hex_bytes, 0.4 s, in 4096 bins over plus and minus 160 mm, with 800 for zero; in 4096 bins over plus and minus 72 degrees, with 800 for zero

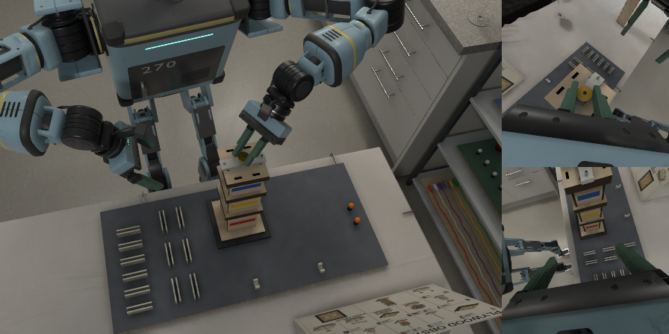R -168 905 569, 55 82 14, 26 -1 -96, 110. L 40 888 590, -49 71 -50, -71 0 70, 27. Base. Camera 1250, 6 84 53, 100 -7 0

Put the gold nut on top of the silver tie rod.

80080080080080080000B8007FB7F58037658009E4800800800
